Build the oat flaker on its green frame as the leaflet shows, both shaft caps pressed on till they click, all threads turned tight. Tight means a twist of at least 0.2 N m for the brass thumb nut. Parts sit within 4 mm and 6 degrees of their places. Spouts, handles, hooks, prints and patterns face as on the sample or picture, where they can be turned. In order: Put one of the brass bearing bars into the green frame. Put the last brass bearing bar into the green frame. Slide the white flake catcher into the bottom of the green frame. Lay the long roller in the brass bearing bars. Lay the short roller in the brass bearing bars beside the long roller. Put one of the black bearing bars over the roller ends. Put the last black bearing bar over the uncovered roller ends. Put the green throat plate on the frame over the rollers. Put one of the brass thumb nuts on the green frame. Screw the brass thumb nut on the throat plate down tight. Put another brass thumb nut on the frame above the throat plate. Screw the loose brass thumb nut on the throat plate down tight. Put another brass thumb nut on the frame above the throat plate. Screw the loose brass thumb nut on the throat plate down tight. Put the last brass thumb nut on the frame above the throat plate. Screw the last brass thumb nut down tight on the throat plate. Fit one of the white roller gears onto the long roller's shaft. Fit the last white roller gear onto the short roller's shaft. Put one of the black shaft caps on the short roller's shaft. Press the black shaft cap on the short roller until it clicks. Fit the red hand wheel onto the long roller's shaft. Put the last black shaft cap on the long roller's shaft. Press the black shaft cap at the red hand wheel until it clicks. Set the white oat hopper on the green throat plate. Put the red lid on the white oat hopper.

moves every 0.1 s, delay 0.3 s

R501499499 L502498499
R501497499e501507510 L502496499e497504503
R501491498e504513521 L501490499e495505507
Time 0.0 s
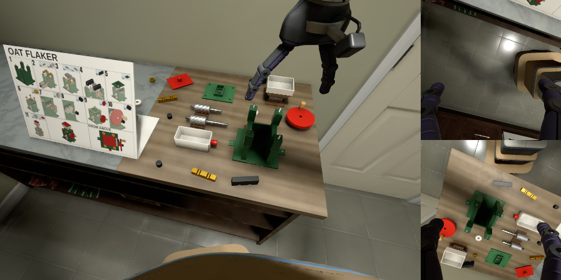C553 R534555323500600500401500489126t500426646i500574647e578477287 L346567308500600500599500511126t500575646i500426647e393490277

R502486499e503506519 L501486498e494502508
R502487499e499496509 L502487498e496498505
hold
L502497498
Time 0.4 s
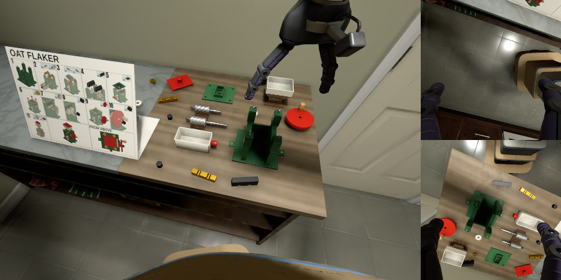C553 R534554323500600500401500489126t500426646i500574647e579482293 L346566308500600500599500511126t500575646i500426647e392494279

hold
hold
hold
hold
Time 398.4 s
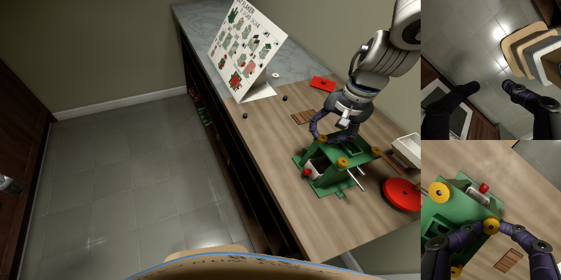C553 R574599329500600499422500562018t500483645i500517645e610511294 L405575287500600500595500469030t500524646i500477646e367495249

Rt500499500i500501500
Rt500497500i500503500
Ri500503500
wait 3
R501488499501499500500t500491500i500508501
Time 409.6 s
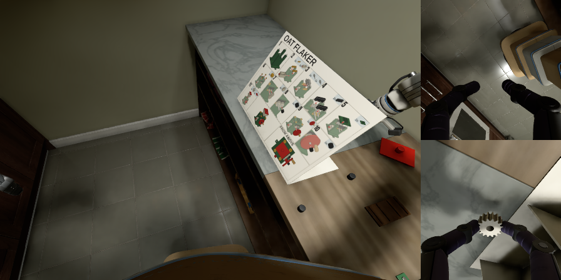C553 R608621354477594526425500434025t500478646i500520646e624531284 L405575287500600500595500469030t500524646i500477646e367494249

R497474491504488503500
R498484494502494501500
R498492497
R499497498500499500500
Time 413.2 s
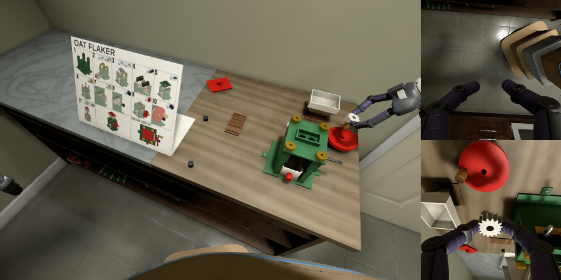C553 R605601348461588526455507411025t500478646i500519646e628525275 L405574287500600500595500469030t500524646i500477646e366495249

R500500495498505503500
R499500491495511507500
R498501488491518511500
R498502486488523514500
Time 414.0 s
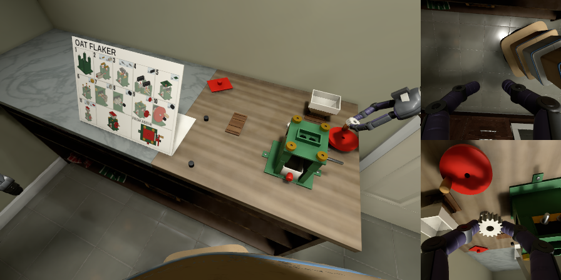C553 R605602344455585526436490424025t500478646i500519646e631528271 L405575287500600500595500469030t500524646i500477646e367494249

R499502488480527518500
R499502488479526518500
R499501488478526519500
R498501489477525518500
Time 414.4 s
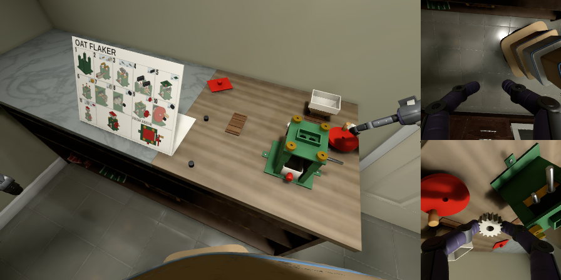C553 R605604339444579526419456461025t500478646i500519646e633531267 L405574287500600500595500469030t500524646i500477646e367494250

R498502489476524518500
R499502489475523518500
R499502490475522517500
R499501490474521517500
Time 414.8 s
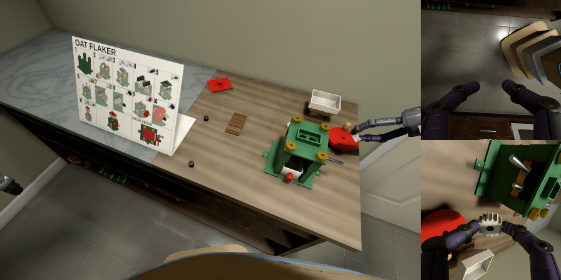C553 R604605335434571526429430508025t500478646i500519646e634533264 L405574287500600500595500469030t500524646i500477646e367494250

R499502489473520517500
R499502489472520517500
R498502490472518517500
R498502490471518517500
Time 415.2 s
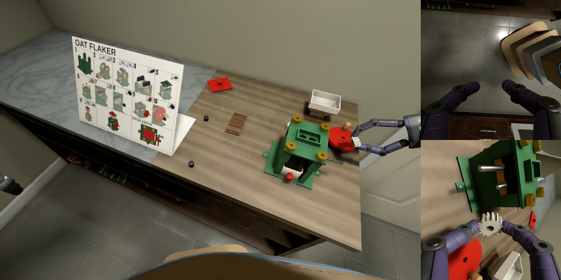C553 R603606331425561525458427553025t500478646i500519646e634535264 L405574287500600500595500469030t500524646i500477646e367494250

R498502490471516516500
R499501489470515516500
R499502489469515516500e499509500
R498502489468514516500e499510499
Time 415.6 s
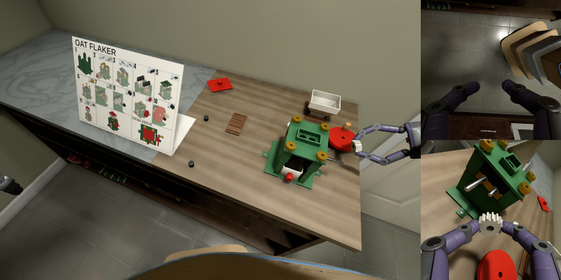C553 R603608326416550523497454589025t500478646i500519646e633539264 L405574287500600500595500469030t500524646i500477646e367494250

R498502488468513516500t500516494i500479492
R498502489468511515500
R498503488467510515500
R498503488467509515500
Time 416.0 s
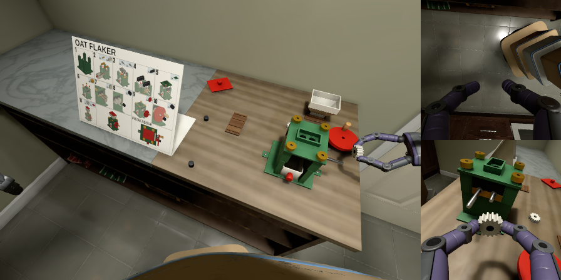C553 R602609323411540521520494598025t500478646i500519646e633542264 L405574287500600500595500469030t500524646i500477646e367494250

R498503486466509515500
R497503486466507515500
R494503487469505513500
R491503488473504511500
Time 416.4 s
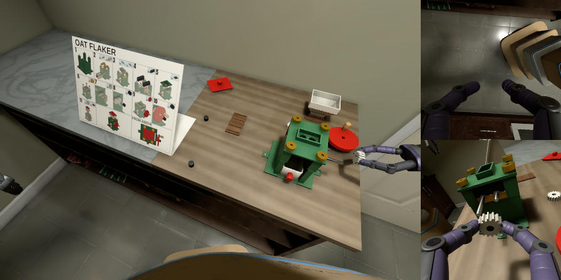C553 R602610318406528519530544585025t500478645i500520646e631548267 L405574287500600500595500469030t500524646i500477646e367494250

R487502492481502508500
R484500498490501504500
R488499500
hold
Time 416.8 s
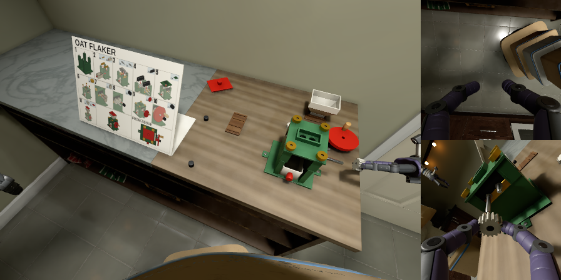C553 R600612313403517517524581553025t500478645i500520646e628554270 L405574287500600500595500469030t500524646i500477646e367494249

hold
hold
R494498501
R490498503
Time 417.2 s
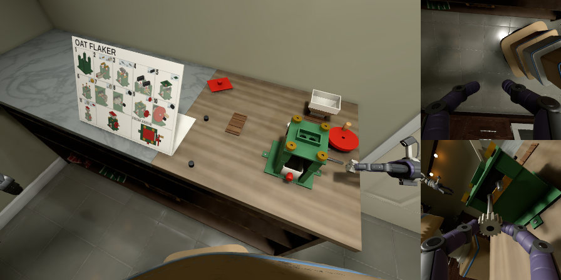C553 R596612313403515517521587545025t500478645i500520646e627555271 L405574287500600500595500469030t500524646i500477646e367494250

R490498503500499499500
R493498502
R494498501
R495499500
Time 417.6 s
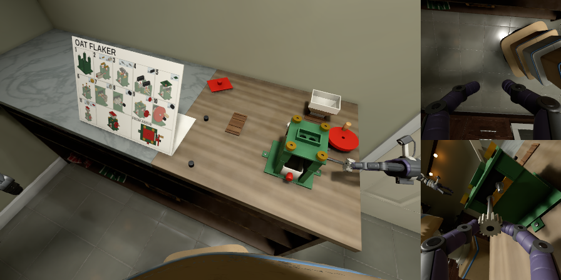C553 R593612314403515516521586546025t500478645i500520646e627555271 L405574287500600500595500469030t500524646i500477646e367494250

R495499500
R495498500
Rt500511496i500485495
Rt500507498i500491498
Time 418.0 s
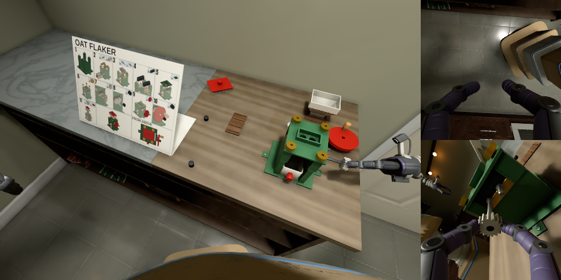C553 R592612315403516516521586545025t500478645i500520646e627555272 L405574287500600500595500469030t500524646i500477646e367494250

hold
Ri500490497
R498498500
R492498502
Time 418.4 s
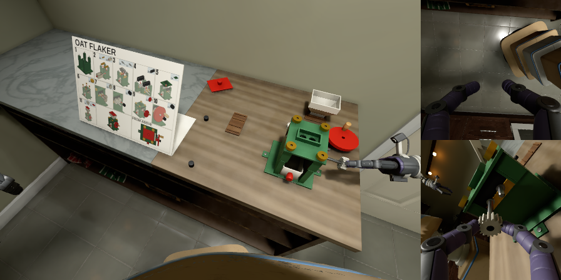C553 R591612315403516516521586545026t500478645i500521647e627555272 L405574287500600500595500469030t500524646i500477646e367494250

R486499504
R482499506
R481498507
R481498506
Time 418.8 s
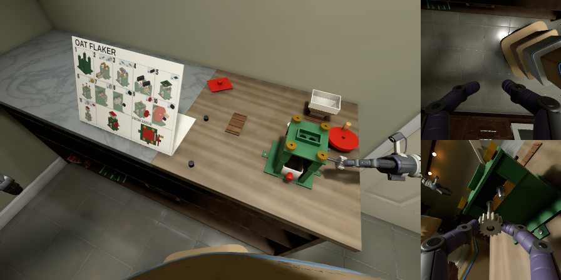C553 R589612316403516516521586545026t500478646i500521647e627556272 L405574287500600500595500469030t500524646i500477646e367494250

R483498505e496508500
R487499504e498506498
R491499502e499504498
R495498500e499503499
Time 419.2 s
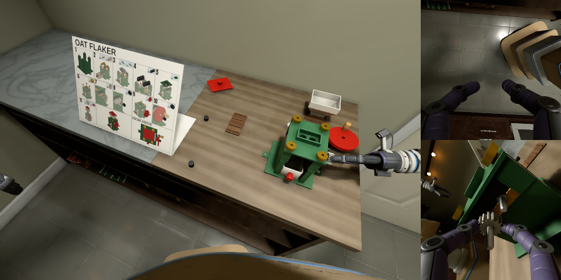C553 R581612320403516516521586545026t500478646i500520647e625559273 L405574287500600500595500469030t500524646i500477646e367494249

Re499501500
hold
hold
Rt500505499i500492498
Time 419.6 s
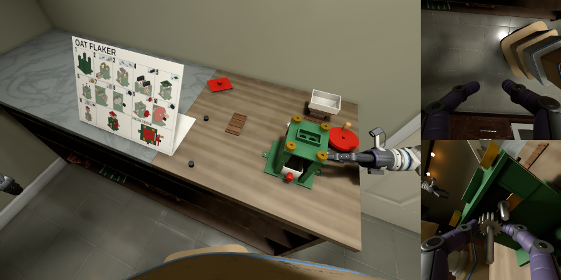C553 R579612321403516516521586545026t500478646i500520647e624560272 L405574287500600500595500469030t500524646i500477646e367494250

Rt500502499i500497499
Rt500499500i500501500
Rt500497500i500503500
Rt500495500i500505500
Rt500494500i500507500
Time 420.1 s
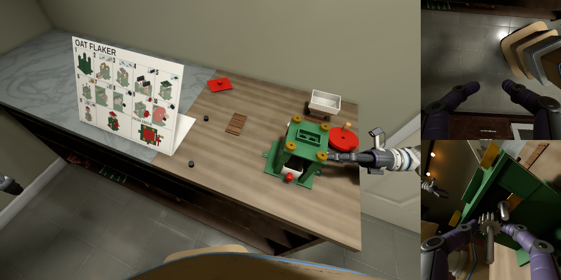C553 R579612321403516516521586545027t500477646i500521647e624561272 L405575287500600500595500469030t500524646i500477646e367494250

R499499499t500497500i500505499
hold
hold
Ri500499500
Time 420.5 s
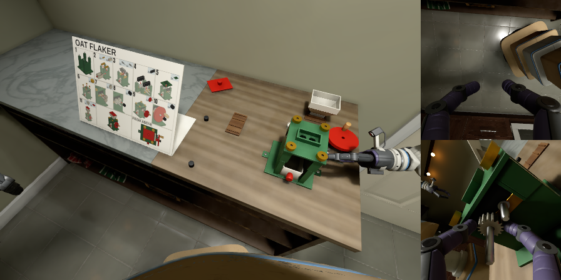C553 R579612321403516516521586545039t500472646i500527647e624561272 L405575287500600500595500469030t500524646i500477646e367494250

Ri500499500
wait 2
R509498496t500498500i500503500
R520497492
R528496489
R530495489
R528488496502500496500
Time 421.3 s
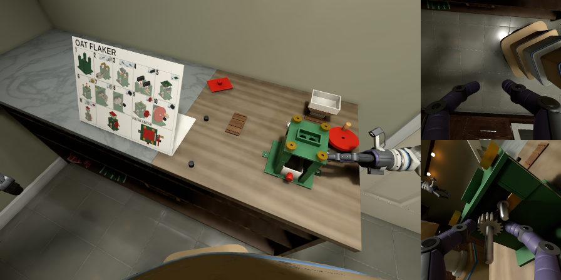C553 R581612320403516516521586546041t500471646i500528646e625558272 L405575287500600500595500469030t500524646i500477646e367494249

R521479506504500491500
R506469521507500484500
R491464532509499480500
R484466538510498477500
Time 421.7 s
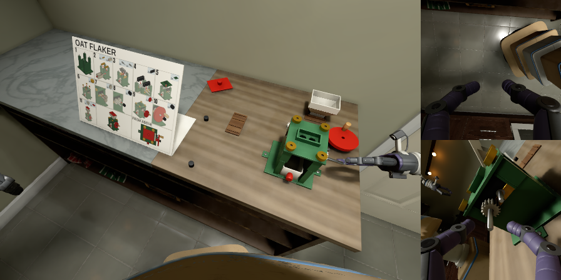C553 R593609318403519516525585547044t500470646i500530646e629551271 L405575287500600500595500469030t500524646i500477646e367494250

R484476539510497477500
R484484540510496477500
R483491541509495477500
R483496540508494476500
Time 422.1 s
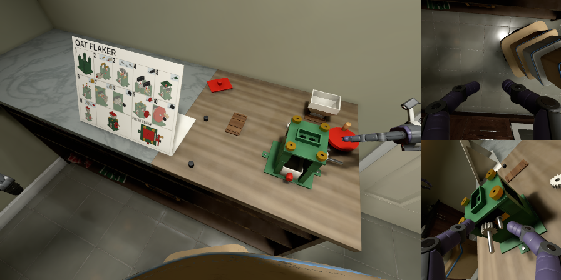C553 R591597332412544518546568557044t500470646i500530646e631542270 L405575287500600500595500469030t500524646i500477646e367495250

R484498540507494476500
R484503539507493476500
R484511537506492477500
R485523533505492476500
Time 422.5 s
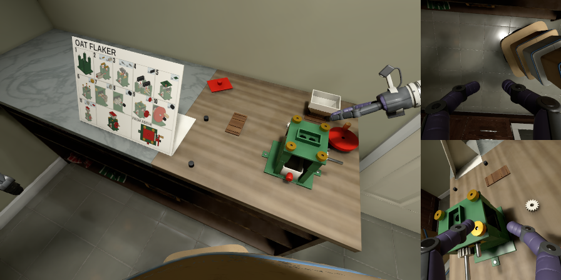C553 R586595347427565519558546567044t500470646i500530646e626539280 L405575287500600500595500469030t500524646i500477646e367494250

R488534526505492476500
R492543516504492478500e470506523
R496545506503493482500
R498539500502494487500
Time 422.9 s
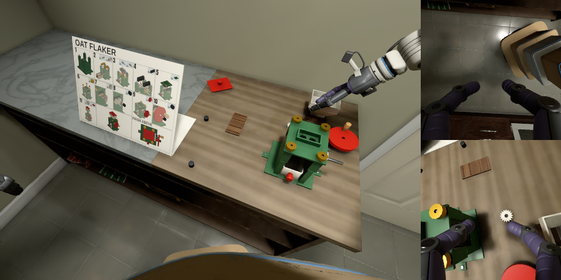C553 R581603364454587517561517577044t500470646i500530646e608535300 L405575287500600500595500469030t500524646i500477646e367494249

R499528498501496492500
R499514498500499496500
R500505498
hold
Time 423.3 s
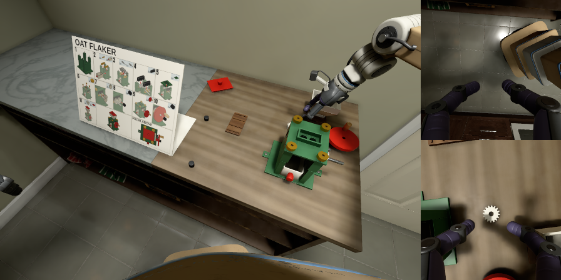C553 R580618368472595516555502583044t500470646i500530646e602538303 L405574287500600500595500469030t500524646i500477646e367494249

hold
hold
hold
R500499497
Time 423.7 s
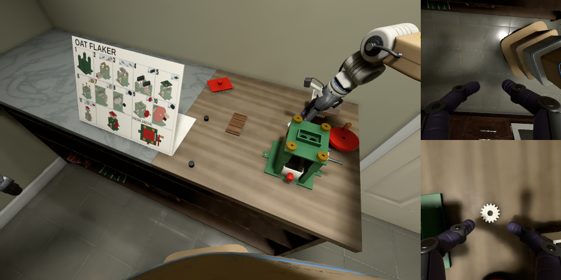C553 R580622368475596516555500584044t500470646i500530646e600540304 L405574287500600500595500469030t500524646i500477646e367494249

hold
hold
hold
R498507499
R495516501
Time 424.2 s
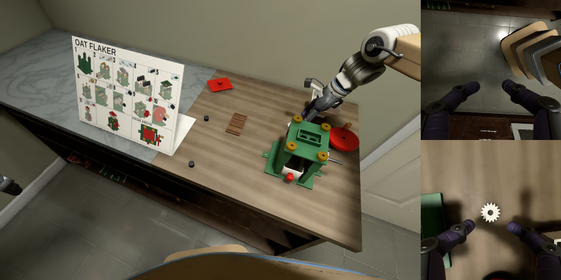C553 R580622368475596516555500584044t500470646i500530646e601540304 L405574287500600500595500469030t500524646i500477646e367494249

R494521502501499500500
R493520502
R495517501
R496512501
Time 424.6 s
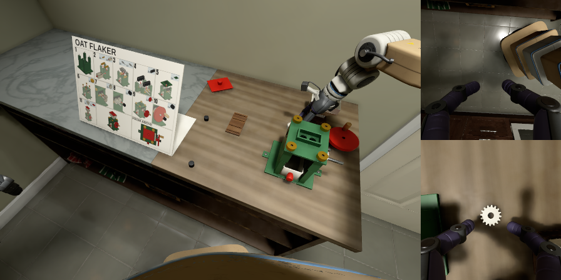C553 R578627368475596516555500584044t500470646i500530646e599542305 L405574287500600500595500469030t500524646i500477646e367494249

R498506500
hold
hold
hold
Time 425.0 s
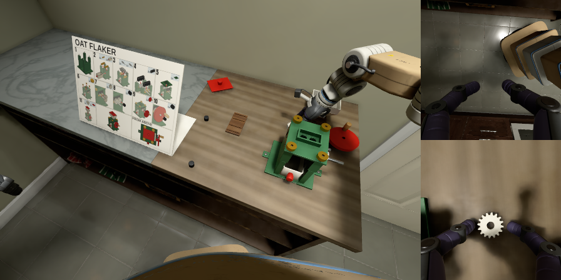C553 R577634370475595516554500584044t500470646i500530646e594546307 L405574287500600500595500469030t500524646i500477646e367494249

R500499497t500504500i500496500
hold
Rt500504500i500496500
Rt500504500i500496500
Rt500504500i500496500
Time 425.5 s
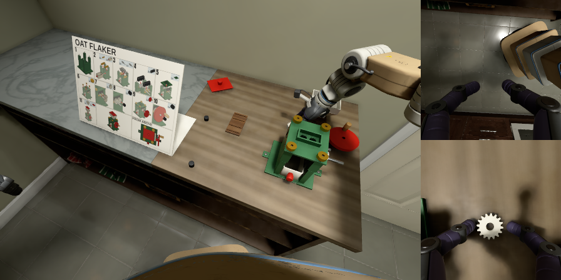C553 R576634370475595516554500584039t500472646i500528646e593547307 L405574287500600500595500469030t500524646i500477646e367494249

Rt500504500i500496500
Rt500504500i500496500
Rt500504500i500496500
Rt500504499i500493498
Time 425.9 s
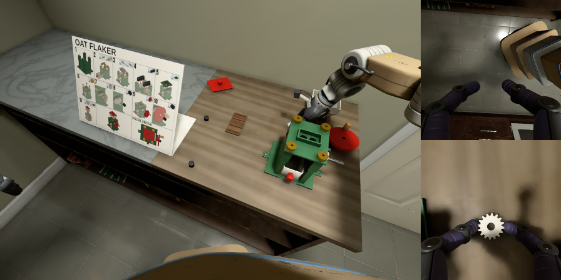C553 R576634370475595516554500584031t500477646i500524646e593547307 L405574287500600500595500469030t500524646i500477646e367494249

Rt500510497i500484495
Rt500515494i500478491
Ri500479492
R500492498t500516494i500478492
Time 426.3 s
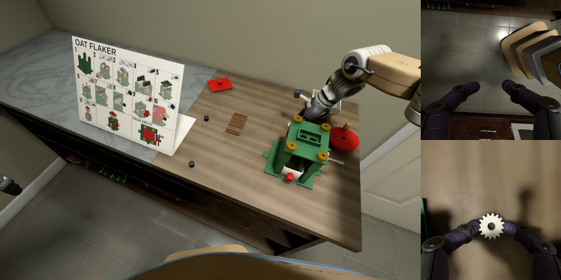C553 R577634370475595516554500584028t500478646i500523646e593547307 L405574287500600500595500469030t500524646i500477646e367494249

R500482498501498501500
R501469495503492503500
R503456491505484506500
R505450489508478508500
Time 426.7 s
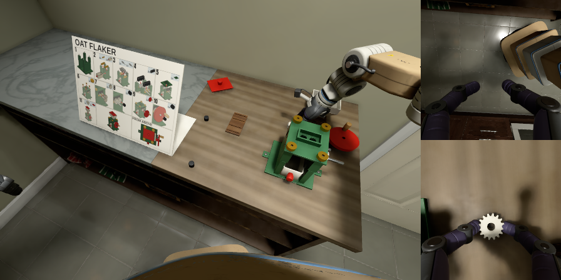C553 R577631370475595517553499585026t500479646i500521646e595545306 L405574287500600500595500469030t500524646i500477646e367494249

R506449488511474510500
R506452487513472510500e523478485
R505455488515473511500
R504458489516474511500
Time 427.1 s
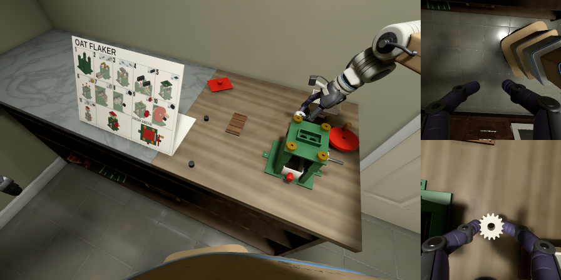C553 R578612367460590518527493596026t500479646i500521646e607537300 L405574287500600500595500469030t500524646i500477646e367494249

R505461488517475510500
R506465485518475510500
R508468480520476510500
R511474474521477511500
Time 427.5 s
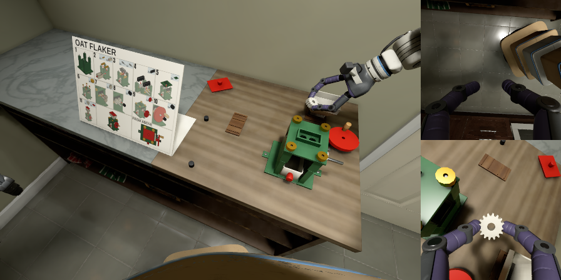C553 R579597363443580519496474597026t500479646i500521646e614531295 L405575287500600500595500469030t500524646i500477646e367495249

R513481469522479511500
R514488467523480510500
R514494465524481510500
R514501465525482511500
